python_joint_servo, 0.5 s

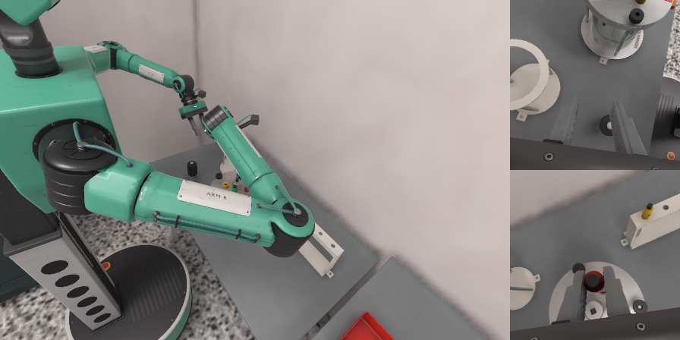R joints 75 38 -80 129 -137 102 93, 539 -138 348, 59 -12 -80, -19 -98 0, 19. L joints 65 64 -79 123 -92 54 -25, 487 184 274, 12 -56 -82, -98 -21 -1, 36. Torso joints 734. Base. Camera 132 -666 895, 47 57 -67, 83 -54 12
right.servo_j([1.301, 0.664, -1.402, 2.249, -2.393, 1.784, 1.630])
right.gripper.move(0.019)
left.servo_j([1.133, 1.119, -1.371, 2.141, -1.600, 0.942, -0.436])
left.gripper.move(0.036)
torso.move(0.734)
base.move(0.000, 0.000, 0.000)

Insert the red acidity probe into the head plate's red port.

right.servo_j([1.211, 0.668, -1.472, 2.215, -2.522, 1.712, 1.645])
right.gripper.move(0.012)
left.servo_j([1.133, 1.117, -1.371, 2.137, -1.598, 0.943, -0.438])
